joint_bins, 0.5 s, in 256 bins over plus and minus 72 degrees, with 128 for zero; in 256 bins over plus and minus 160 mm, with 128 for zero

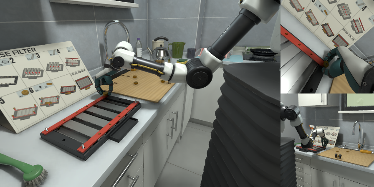R joints 27 10 82 -2 -72 19, 580 -340 44, 0 0 -100, 93 -36 0, 27, tips 15 26 124, 23 68 125, 7 68 126, -9 40 66, -22 39 59. Torso joints 356. Base. Camera 396 349 359, 2 -90 -43, -100 -1 -2

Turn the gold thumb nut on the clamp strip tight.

128 128 128 128 128 128 0 129 143 123 127 120 126 127 121 125 128 128 126 129 128 126 128 128 128 128
